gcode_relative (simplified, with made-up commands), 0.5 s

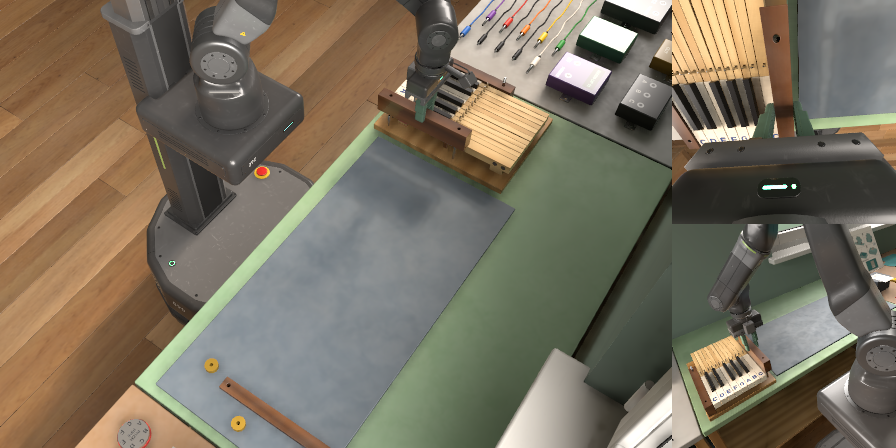R 440 197 117, 0 -1 -100, 1 -100 1, 26. Base. Camera 918 -766 1258, -33 45 -83, 81 59 -1

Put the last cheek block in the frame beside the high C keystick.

G91 G1 X-0.3 Y0.1 Z-11.2 A0.0 B0.0 C0.0 S0.4
